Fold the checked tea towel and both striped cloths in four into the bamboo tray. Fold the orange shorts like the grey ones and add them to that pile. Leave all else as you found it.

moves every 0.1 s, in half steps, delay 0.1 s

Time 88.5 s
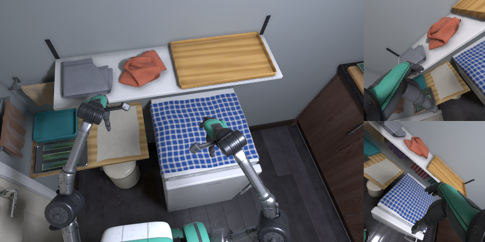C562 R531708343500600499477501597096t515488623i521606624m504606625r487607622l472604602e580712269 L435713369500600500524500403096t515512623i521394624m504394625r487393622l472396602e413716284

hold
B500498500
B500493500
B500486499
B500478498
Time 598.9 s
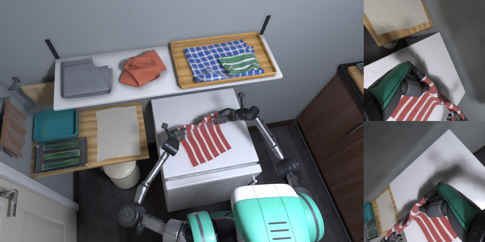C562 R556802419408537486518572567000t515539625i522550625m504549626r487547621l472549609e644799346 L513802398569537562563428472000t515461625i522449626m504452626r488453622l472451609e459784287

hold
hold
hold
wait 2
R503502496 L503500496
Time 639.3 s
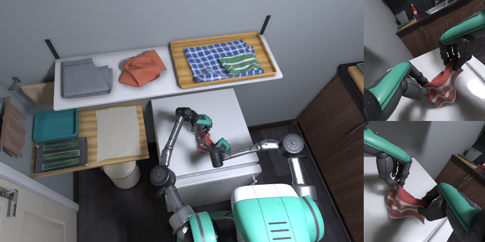C562 R557810378486597522568493573004t516533625i521551626m504551625r487547622l473549610e629751356 L544810398514597479405507468002t515468625i521452625m504450625r487453621l472451609e490775326

R505452497501486497500e516464492 L498452492500490496500
R505456497503488496500e515458490 L498458492501490497500
R505466497501490497500e512458488 L498468492501492497500e487496495
R504472498502492499500e511468490 L496474495501492497500e483496493
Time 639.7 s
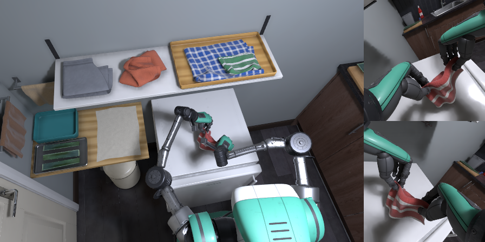C562 R559801377486597522561490579004t516533625i521551626m504551625r487547622l473549610e632742354 L544800397517597481408509462002t515468625i521452625m504450625r487453621l472451609e485772323

R502480499502494499500e508482494 L498482496
L499490498
hold
hold
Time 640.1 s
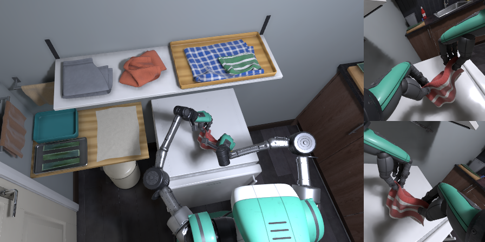C562 R559797377486596522558490581004t517533625i521551626m504551625r487547622l473549610e634738353 L543797396519597482409510459002t515468625i521452625m504450625r487453621l472451609e483771322

hold
hold
R500498500
hold
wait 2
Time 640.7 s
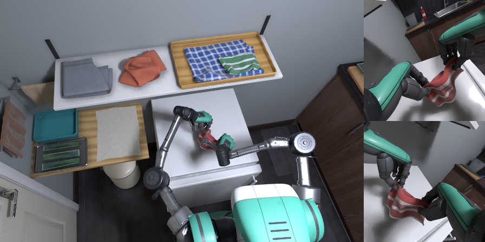C562 R559797377486596522558490581004t517533625i521551626m504551625r487547622l473549610e634738353 L543797396519597482409510459002t515468625i521452625m504450625r487453621l472451609e483771322

hold
R500498500500498500500 L499498498500498500500
R502494499500496500500 L498492496502496499500
R502486499502496499500 L498486496502494499500
R503478501503492496500 L497480495503490496500
R503472501503488496500 L496474491505486496500
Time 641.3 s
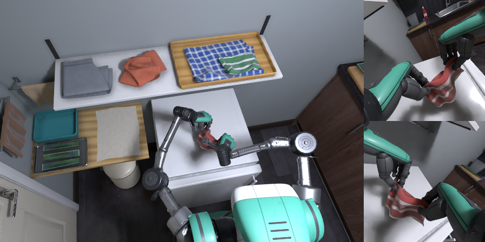C562 R559796377486596522556489582004t517533625i521551626m504551625r487547622l473549610e635737352 L543796396519597483410510457002t515468625i521452625m504450625r487453621l472451609e482771321

R504466500505486496500 L495468489505484496500
R504460500505484493500 L492462488506482495500
R507458501505482493500 L492458488506480495500
R505458502506482495500 L492460488506480495500
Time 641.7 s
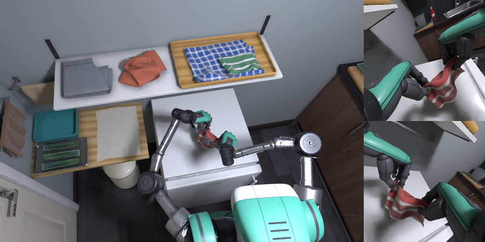C562 R560789377487596524548485587004t517533625i521551626m504551625r487547622l473549610e638734351 L542790394524596489416515448002t515468625i521452625m504450625r487453621l472451609e476771317

R506460504506482495500 L493460490506480495500
R506460504508482494500e520478486 L493462490508480494500
R504462505508482494500e524478486 L493462490508478494500
R504462503509482496500 L493462490508480494500
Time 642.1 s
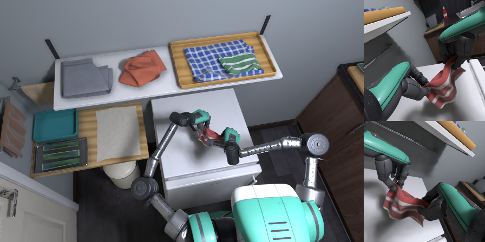C562 R561781378488596527535479591003t517533625i521551626m504551625r487547622l473549610e643730349 L541781393529596498425521437002t515468625i521452625m504450625r487453621l472451609e470770311

R504462505509482496500 L495462489508480494500
R505464506509482496500 L496464491506480495500
R503466507509482496500 L496466491509480496500
R502466508509482496500 L494466492509480496500
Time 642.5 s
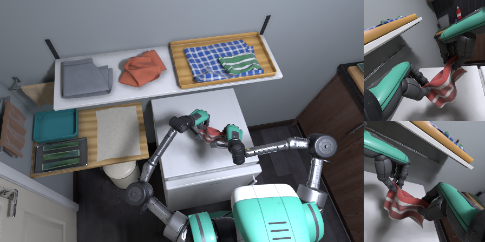C562 R562773380488594531522472593003t517533625i521551626m504551625r487547622l473549610e648727346 L540774391532594508437528428002t515468625i521452625m504450625r487453621l472451609e466768306

R502468508509482496500 L494468492509480496500
R502470508509482496500 L494468492510480497500e485482478
R503470510510482497500 L496470491510480497500e485482478
R503470510511482499500 L497470493510480497500
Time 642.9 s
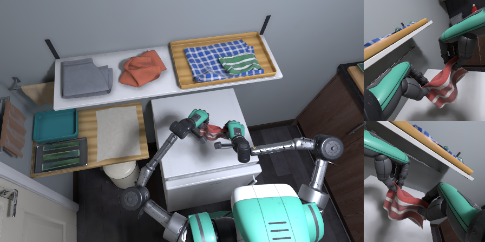C562 R562766382486592536508465593003t517533625i521551626m504552626r487547622l473549610e653726344 L538767390533592519449535421002t514468625i521452625m504450625r487453621l472451609e462765301

R503470510511484499500e525496488 L497472493510480497500
R503468510510484497500 L495468494512482497500
R500468509510482497500 L497468493512482497500
R500470509513482498500 L497470493510480497500
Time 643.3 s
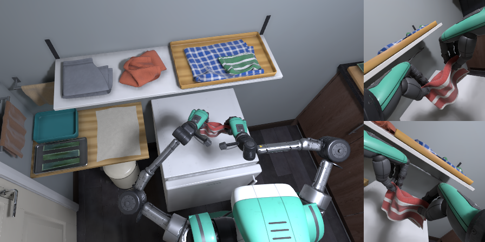C562 R563760384483590541496458591003t517533625i521551626m504552626r487547622l473549610e658726342 L538760389531590531461542418002t514468625i521452625m504450625r487453621l472451609e460762298

R501468511513484498500 L497468493511480499500
R501466511511484499500 L497466495511482499500
R498464510512482501500 L499464494513482498500
R498464510513482500500 L498464492513480500500
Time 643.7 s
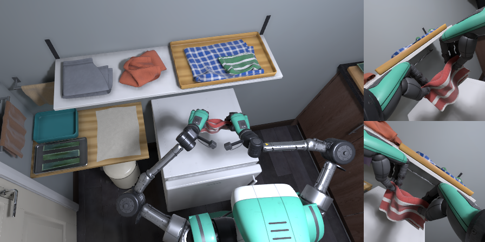C562 R563753386479586546485451586003t518533625i521551626m504552626r487547622l473549610e663727340 L537754388528586542473549417002t514468625i521452625m504450625r487453621l472451609e459760296

R499464512513484500500e519500489 L497462493513482500500
R499464512513486500500 L497462495513482500500
R499462512514484502500 L498462496513482500500
R498462510514484502500 L500462496512482503500
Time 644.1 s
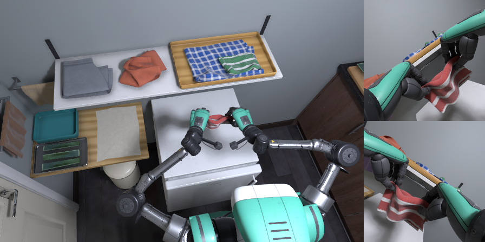C562 R562745389473582551475443578003t518533625i521551626m504552626r487547622l473549610e667727338 L536746387521582554485557419002t514468625i521452625m504450625r487453621l472451609e460758297

R498466510512488501500 L501466497512486503500
R497470508510490502500 L501470497510488502500
R496476506508492503500 L499478498507492501500
R497484504505494502500 L499482498505494502500
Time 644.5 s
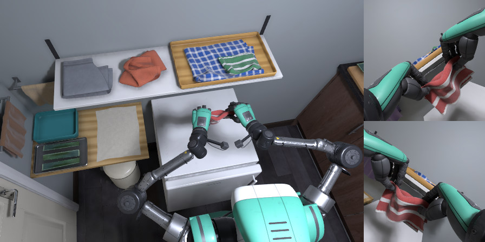C562 R561738391467577555468436570003t518534625i521552626m504552626r487547622l473549610e670729337 L535738387514577562493564423002t514468625i521452625m504450625r487453621l472451609e461756299

R499492503 L499490498504496500500
hold
hold
hold
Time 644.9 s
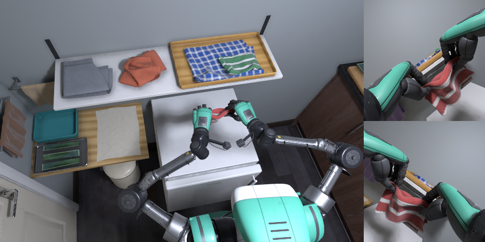C562 R561736392465575556467434568003t518534625i521552626m504552626r487547622l473549610e670729337 L535736387512575565495566425002t514468625i521452625m504450625r487453621l472451609e462755300

R499498498 L500496500
R501488497e499506507 L499488498e503494501
R501476497502500499500e497508512 L501476497e506492504
R501466497e497502512 L501466497e509486505
R501458497e494496512 L501460497e512482506
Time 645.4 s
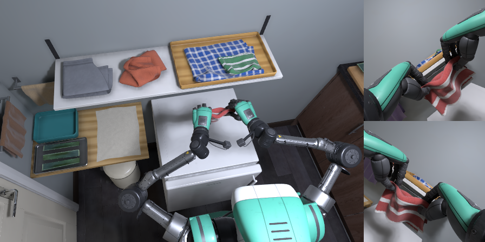C562 R561733392465575556467434568003t518534625i521552626m504552626r487547622l473549610e670730339 L535733387512575565495566425002t514468625i521452625m504450625r487453621l472451609e462754300

R501448497e494490510 L500450496e513476505
R499446498e492482506 L501446497e513470505
R499452498e493480503 L500452500e512468501
R500456500e495478503 L500456500e509468500
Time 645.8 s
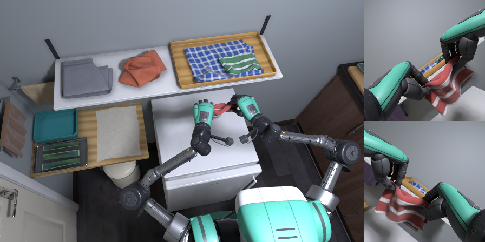C562 R561722391466575556467434567003t518534625i521552626m504552626r487547622l473549610e668726341 L535722386512575565495566425002t514468625i521452625m504450625r487453621l472451609e465748302

R501460502e497476499 L500460500e508468498
R500464500e497478499 L500464500e507472497
R500460500e496476500 L501460502e507468497
R500452500e494472501 L501452502e508462498
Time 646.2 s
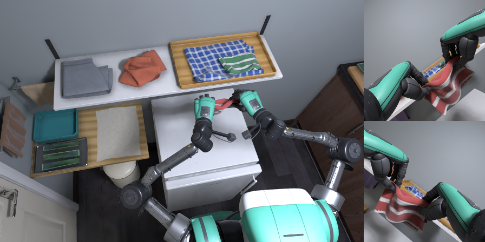C562 R561714391466575556467434568003t518534625i521552626m504552626r487547622l473549610e667723341 L535714386512575565495566425002t514468625i521452625m504450625r487453621l472451609e467743301

R500452500e494470501 L500452500e508462498
R500456500e496470500 L500454500e508464498
R500456500e496470500 L498458501e506464499
R499464503e496476500 L498464501e505470497
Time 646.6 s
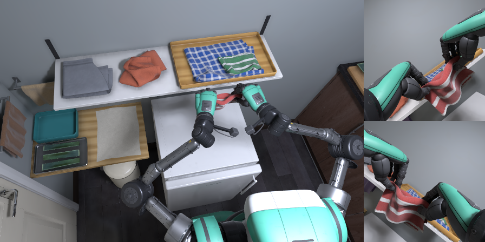C562 R561704391466575556467434567003t518534625i521552626m504552626r487547622l473549610e666716341 L535704386512575565495566425002t514468625i521452625m504450625r487453621l472451609e468735301

R499462503e494476501 L500462500e507470501
R498460501e494476501 L501460502e507468501
R500464500e495478503 L501466502e507470501
R500460500e495476503 L500460500e507468501
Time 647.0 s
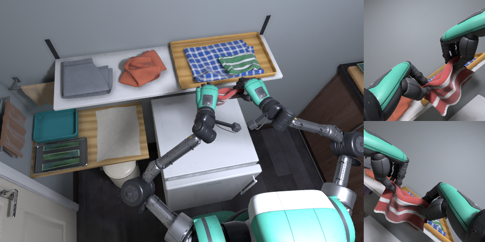C562 R561696392466575556467434568003t518534625i521552626m504552626r487547622l473549610e664711341 L535696387512575565495566425002t514468625i521452625m504450625r487453621l472451609e470728301

R500458500e493474503 L500456500e507466501
R500458500e491476504 L500458500e508466503
R500456500e489480505 L500458500e509470505
R501462502e489486505 L498462501e509476505
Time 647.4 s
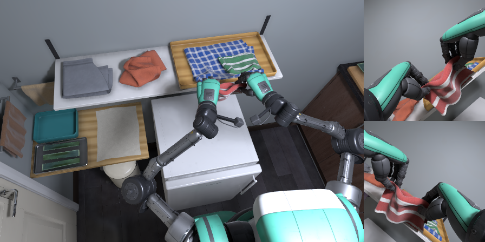C562 R561688392466575556467434568003t518534625i521552626m504552626r487547622l473549610e663706342 L535688387512575565495566425002t514468625i521452625m504450625r487453621l472451609e471721302

R500472500e489490505 L498470501e508480503
R500482500e489500505 L500480500e509490505
R500490500e489512505 Le509500505
Re493516503
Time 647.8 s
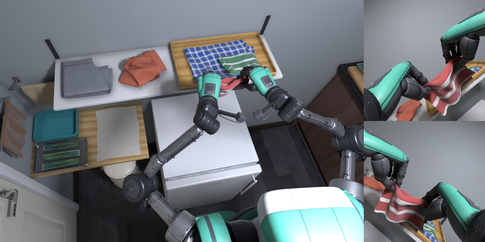C562 R561681392466575556467434567003t518534625i521552626m504552626r487547622l473549610e660703343 L535681387512575565495566425002t514468625i521452625m504450625r487453621l472451609e473717302

hold
hold
hold
L500496500
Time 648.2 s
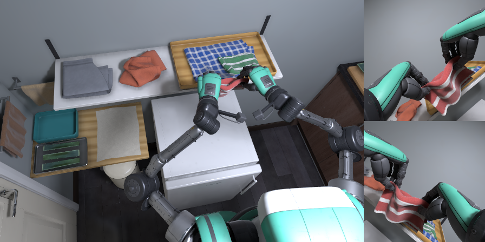C562 R561681392466575556467434568003t518534625i521552626m504552626r487547622l473549610e659706343 L535681387512575565494566425002t514468625i521452625m504450625r487453621l472451609e474718303

hold
hold
R500498504 L499498503
R496498511503500501500 L496498511503500501500
R493496519505500502500 L494496520505500502500
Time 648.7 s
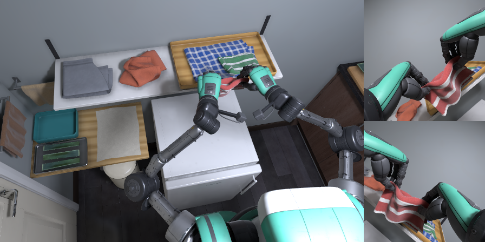C562 R561681392466575556467434568003t518534625i521552626m504552626r487547622l473549610e659705343 L535681387512575565495566425002t514468625i521452625m504450625r487453621l472451609e474718303

R491496527505500502500 L492496529505500502500
R489494537508500503500 L491496536507500501500
R488496544511500504500 L488494544510500502500
R485496547512500503500 L485496547512500503500
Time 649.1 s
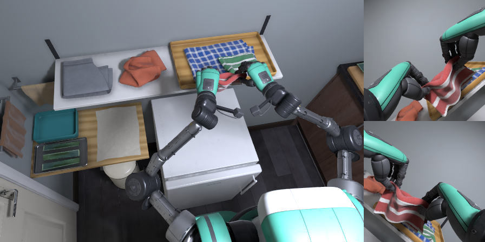C562 R559680398465572559467431565003t518534625i521552626m504552626r487547622l473549610e657706344 L533680393511573568494569428002t514468625i521452625m504450625r487453621l472451609e475718304

R486496549512500503500 L484496550512500503500
R486498549512500501500 L486498549512500501500
R486498549510500502500 L486498549512500501500
R486498549511500504500 L486498549512500501500
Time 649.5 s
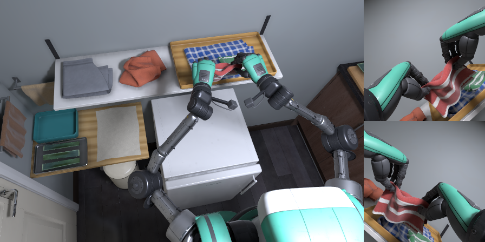C562 R556680408464567565468426559003t518534625i521552626m504552626r487547622l473549610e654708345 L530680404510567574492574433002t514468625i521452625m504450625r487453621l472451609e477720305

R485498547511500504500e484502503 L486498549510500502500
R486498549510500502500 L486498549510500502500
R486498549510500502500 L485498547510500502500
R486502549510500502500 L486502549510500502500
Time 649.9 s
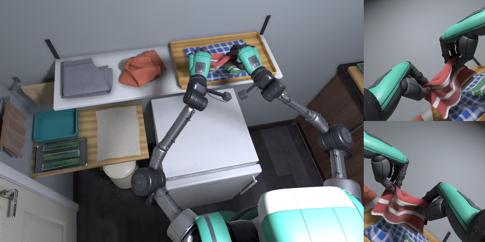C562 R553679419463561569470421553003t518534625i521552626m504552626r487547622l473549610e650708346 L527679414509562578491579439002t514468625i521452625m504450625r487453621l472451609e480720308

R486500549508500503500 L486500549510500502500
R486500549508500503500 L486500549509500500500
R486502549508500503500 L486502549507500501500
R486504549507500501500 L486506549507498501500
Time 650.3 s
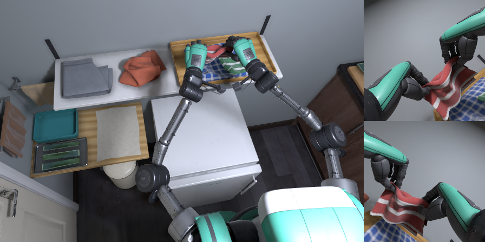C562 R550680430462557573471418549003t518534625i521552626m504552626r487547622l473549610e644709347 L524679425509557582490582444002t514468625i521452625m504450625r487453621l472451609e483720310

R488506548507500501500 L486506549507498501500
R488506548507500501500 L486508549507500501500
R486508549507500501500 L486508549507500501500
R486510549505500502500 L488512548507500501500
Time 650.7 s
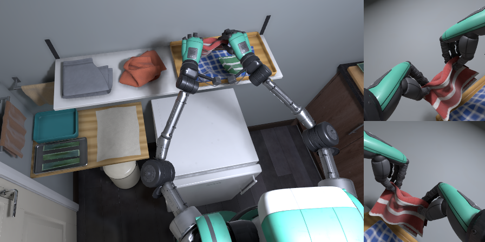C562 R547681440461553575471415545003t518534625i521552626m504552626r487547622l473549610e637709347 L521681436508553584490585448002t514468625i521452625m504450625r487453621l472451609e488718314

R488514548505500502500 L488514548
R488520544505500502500 L488520544504500500500
R489526541 L491526540
R492530533503500501500 L490530534503500501500
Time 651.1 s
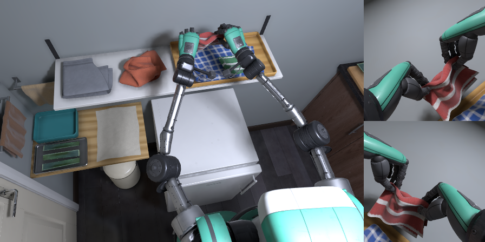C562 R544685452460550577472413541003t518534625i521552626m504552626r487547622l473549610e625708347 L518685447508550586489587451002t514468625i521452625m504450625r487453621l472451609e494714318

R494528525 L492528526503500501500
R495524518 L494524516
R496518511503502501500 L498520510
R498510505 L498512505
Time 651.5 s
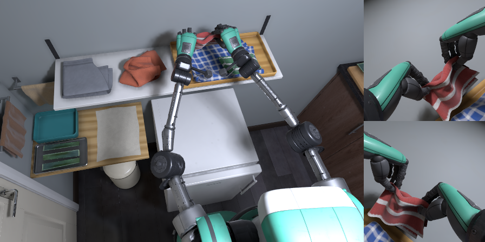C562 R542690457460549578472413540003t518534625i521552626m504552626r487547622l473549610e620708346 L517690452508549587489587452002t514468625i521452625m504450625r487453621l472451609e496713319

R501506502
hold
hold
hold
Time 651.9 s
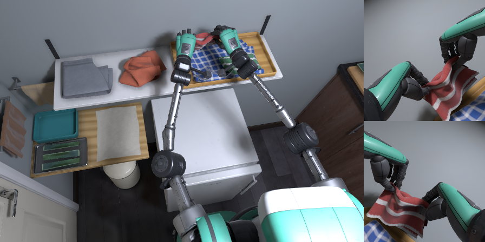C562 R542692458461548578472413540003t518534625i521552626m504552626r487547622l473549610e619709345 L516692453508549587489587452002t514468625i521452625m504450625r487453621l472451609e497713320

L500500500
hold
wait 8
R500502500 L500502500
R499506503 L501506502503500501500
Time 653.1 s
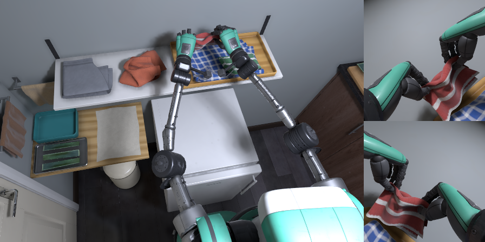C562 R542692458461548578472413540003t518534625i521552626m504552626r487547622l473549610e619709345 L516692453508549587489587452002t514468625i521452625m504450625r487453621l472451609e497713320

R499512503 L500512504
R500516504502500499500 L498518505503498501500
R498520505 L498522505
R498524505 L500526504502500499500
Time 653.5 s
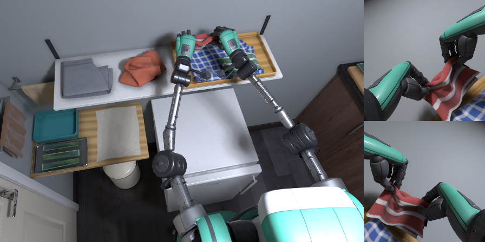C562 R542694458461548579472412539003t518534625i521552626m504552626r487547622l473549610e618710345 L516694454507548588489588453002t514468625i521452625m504450625r487453621l472451609e498714320

R498526501 L498526501
R500528500 L497528499
R500526496 L500524496
R500526491498500501500 L501526493498500501500
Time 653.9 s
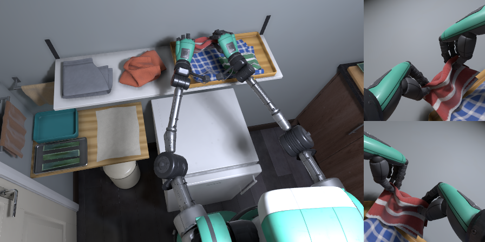C562 R542700459461548579472412539003t518534625i521552626m504552626r487547622l473549610e616714344 L516700454507547588489588454002t514468625i521452625m504450625r487453621l472451609e499718320

R503522488497500499500 L503524488496500500500
R504520485496500500500e530514503 L501522484495500498500
R504516480493500499500e534510506 L504518480493500499500
R505516478490500498500 L505514478493500499500
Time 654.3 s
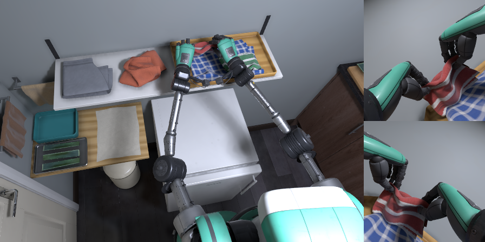C562 R542705457461549578472413541003t518534625i521552626m504552626r487547622l473549610e619718344 L516705452507549587489587452002t514468625i521452625m504450625r487453621l472451609e497723318

R504516476490500498500 L505514478490500498500
R504512476490500498500 L504512476488500497500e480510487
R502512477488498497500 L505512478488500497500
R505514478488498497500 L505514478488500497500
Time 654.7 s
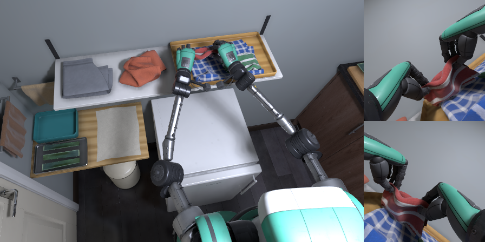C562 R543709452462555574471416547003t518534625i521552626m504552626r487547622l473549610e626721345 L517709447508555583490583446002t514468625i521452625m504450625r487453621l472451609e495727315

R506514480488500497500 L506514480488500497500
R504514480486500498500 L506512480488500497500
R503512483486500498500 L504512480488500499500
R503512483488500497500 L503512483486500498500
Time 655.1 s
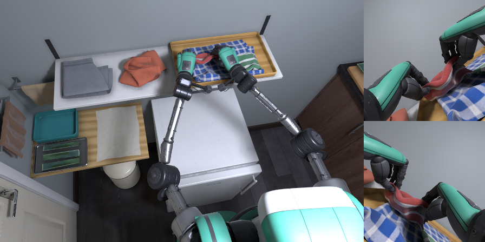C562 R544712447463562569470422554003t518534625i521552626m504552626r487547622l473549610e631720346 L518712443509562578492579439002t514468625i521452625m504450625r487453621l472451609e492729313

R503510483488500497500 L504512485486502498500
R504510485487500495500 L502510486488502497500
R502510486488498497500e511486504 L502512486488500497500
R501512488488500497500 L503510488488500497500
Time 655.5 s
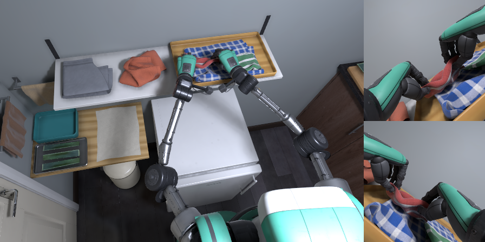C562 R544715444464569563468428561003t518534625i521552626m504552626r487547622l473549610e633719346 L519715439510569572493573432002t514468625i521452625m504450625r487453621l472451609e490729312

R502510490488500497500 L504510489488500497500
R501510488486500498500 L502510490486500498500
R502510490486500498500 L500510491486500498500
R501510493488500497500 L501508493488500497500
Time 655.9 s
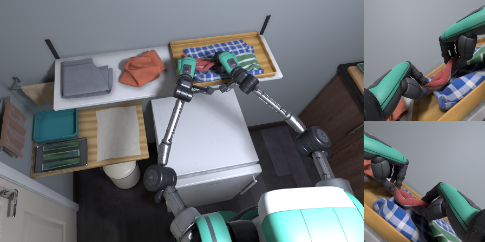C562 R545717441465575556467434568003t518534625i521552626m504552626r487547622l473549610e635717346 L519718437512575565494566425002t514468625i521452625m504450625r487453621l472451609e489728312

R502508495489500496500 L501508493490500498500
R502506495490500498500 L502506495491500500500
R500502496493500499500 L500504496493500499500
R501502497496500500500 L501502497495500498500
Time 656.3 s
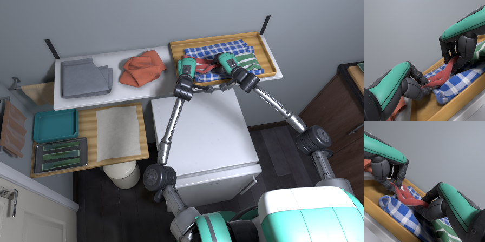C562 R545720440467580549466441573003t518534625i521552626m504552626r487547622l473549610e634716346 L519720435512580559495560420002t514468625i521452625m504450625r487453621l472451609e489727312

R499500498497500499500
hold
hold
R502500499
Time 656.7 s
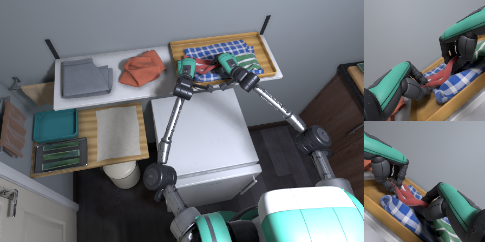C562 R545720439467582547466443574003t518534625i521552626m504552626r487547622l473549610e634716347 L519720435513581557496558419002t514468625i521452625m504450625r487453621l472451609e489727312

hold
Rt498507497i500499499m500502499r500506500l498505501 Lt501492498i501500500m500497500r500494501l499494501
Rt498496499i500511500m500512500r500514501l497516501 Lt501502499i501487501m500486500r499486501l498485501
Rt497489500i500518500m500515500r499522500l499521500 Lt501509500i500478501m500485501r499479500l500479500
Rt498487500i500518500m500515500r500515500 Lt500512500i499478500m500483500r500485500
Rt499491500m500510500r501509499 Lt500509500i500486499r501491499l501492499
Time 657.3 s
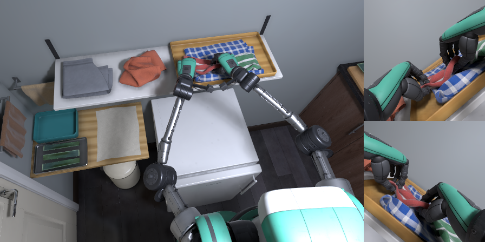C562 R545720439467582547466443574016t516530624i521561626m504561625r487560623l470563611e634716347 L519720435513581557496558419014t515469624i521442626m504439625r486440622l471438610e489727312

Rt500497500i500504500r501505499l501505499 Lr501494500l501494499
Li500499500
Rr500503500
Li500501500
